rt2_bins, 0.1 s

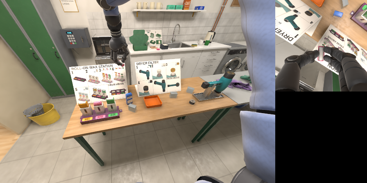R 816 8 305, 25 -5 -97, -53 83 -18, 11, tips 0 -17 175, 15 15 177, -15 18 178. Base. Head -8 39. Camera 141 -16 559, 77 -11 -63, -15 -99 0

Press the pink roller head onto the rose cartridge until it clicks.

0 112 142 121 119 134 145 255 128 128 128 128 128 128 128 128 128 128 128 128 128 128
